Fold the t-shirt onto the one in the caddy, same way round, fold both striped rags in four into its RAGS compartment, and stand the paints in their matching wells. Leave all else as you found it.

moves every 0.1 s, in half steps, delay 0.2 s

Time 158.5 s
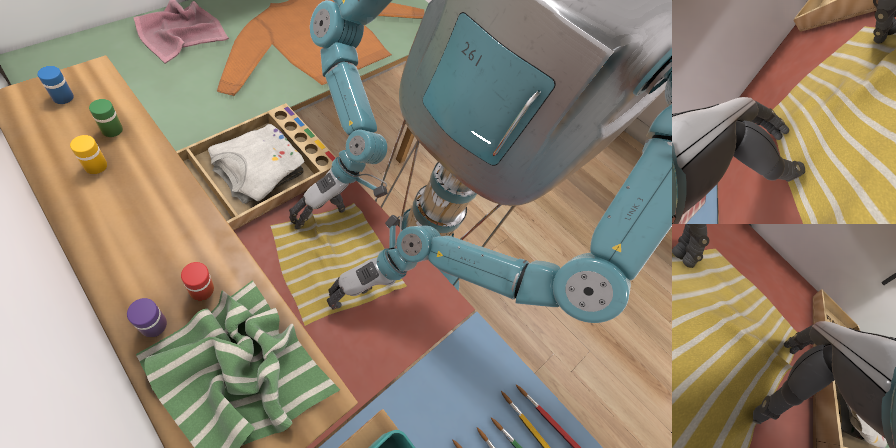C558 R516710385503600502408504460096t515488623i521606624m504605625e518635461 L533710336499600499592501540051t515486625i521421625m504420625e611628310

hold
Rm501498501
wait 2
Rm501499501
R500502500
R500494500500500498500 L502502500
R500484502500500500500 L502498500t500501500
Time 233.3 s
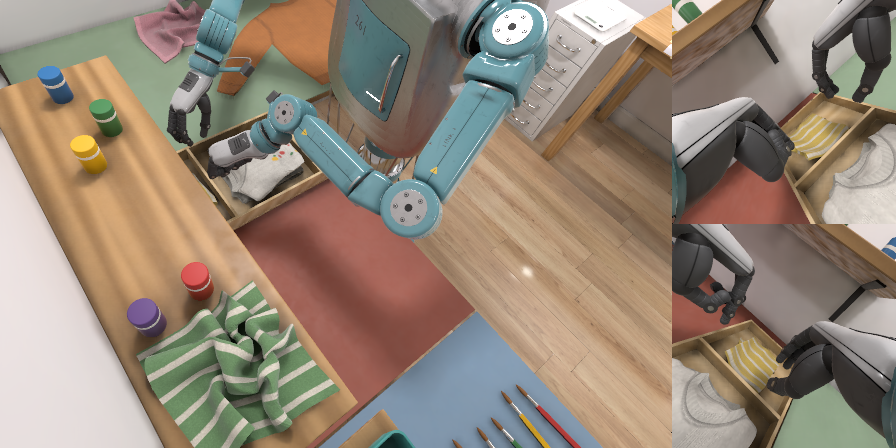C558 R443678413503597476437483424027t515526625i521568625m504568626e464638516 L462677388477597508589518541000t521455580i517451625m506456575e548635343

R490514482504500496500 L480512480494490500500
R492516480504500496500 L480512480492490502500
R490518482504500498500 L480514482492492502500
R492518484506500496500 L482516482492492502500e486500510
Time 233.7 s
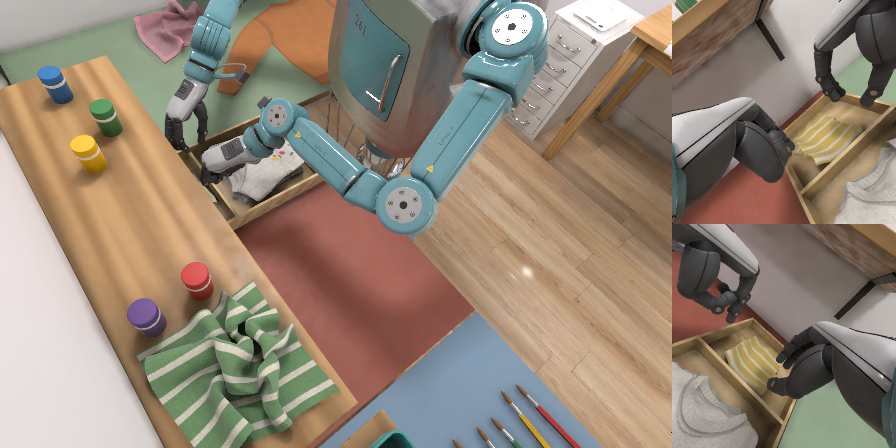C558 R442680410505598479436487424027t515526625i521568625m504568626e463639512 L458680384476597503587520545000t521456581i517453624m506456575e546636345

R492518484 L482516482492492502500
R490518484504500498500 L482516482492490502500
R490520486504500496500 L484516484492490502500
R492520486504500496500 L486516488492492502500
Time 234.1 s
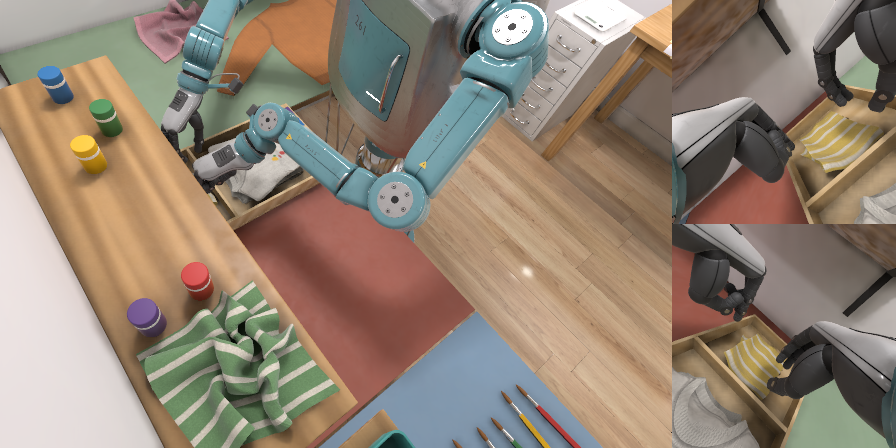C558 R440684406508598482436491423027t515526625i521568625m504568626e462639506 L454683380475597495584524549000t521456581i517453624m506456575e544636348

R492520486504500496500 L486518488492492502500
R492520488504500496500 L486520488492490502500
R490522490506500496500 L488520488492490502500
R490522488 L488518490494492502500
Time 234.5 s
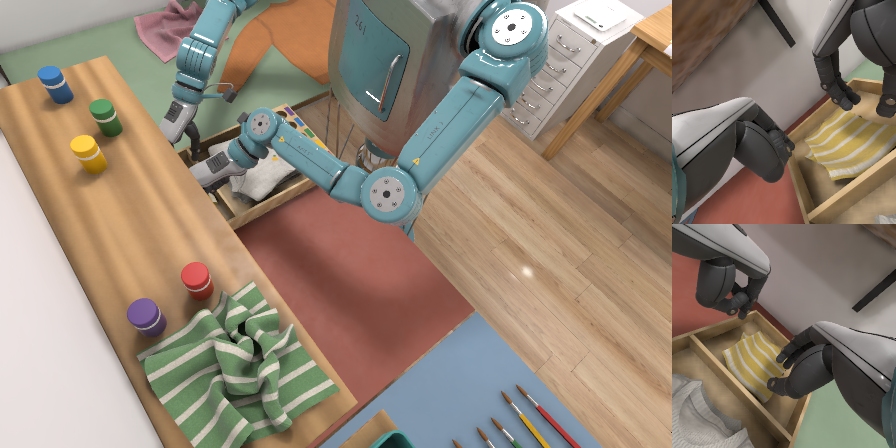C558 R438688403511598485436495423027t515526625i521568625m504568626e462640501 L450686377474596488580528553000t521456581i517453624m506456575e541638352

R490522488504500498500 L490518490494492502500
R492522490 L490520490
R492524492 L492524490
R492526492 L492524492
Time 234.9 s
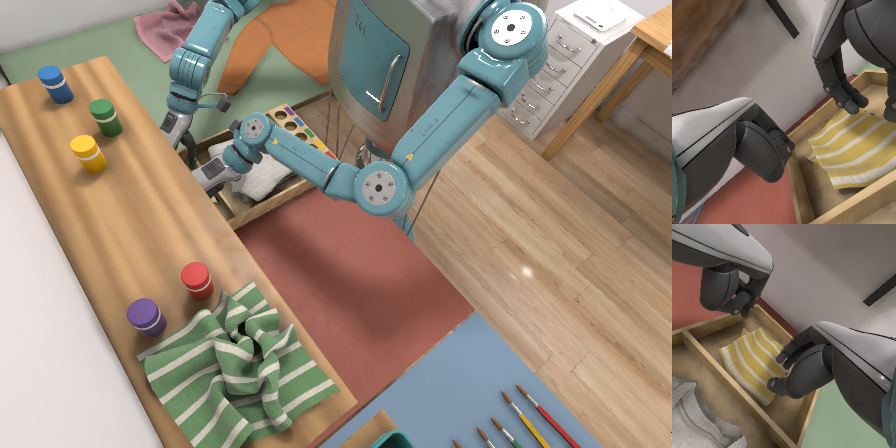C558 R436693402513598488436499423027t515526625i521568625m504568626e462640496 L448690375474595482576532557000t521456581i517453624m506456575e539640356

R492526492 L492524494
R492526492 L492526494
R494526492 L492526494e492500508
R494526494 L494524494
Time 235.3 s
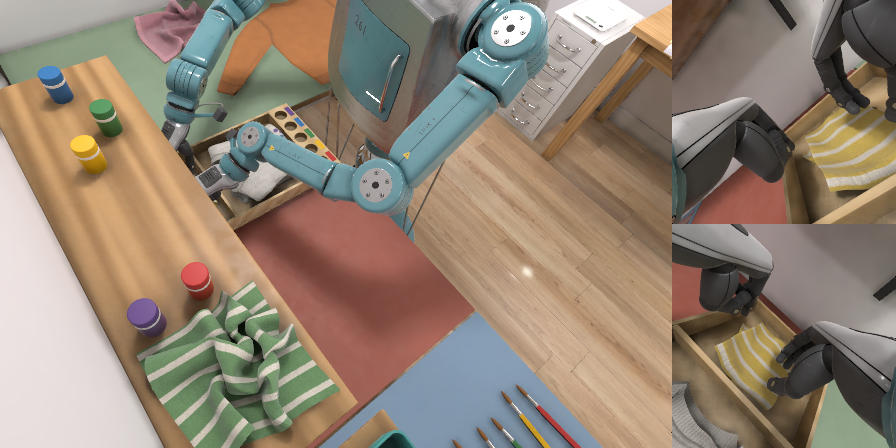C558 R434698400514598489436500423027t515526625i521568625m504568626e463641493 L446695373474595481575533557000t521456581i517453624m506456575e538641358

R494524494 L494522496
R494518496 L496520496
R496512498 L498512498
R498506498 L500506500
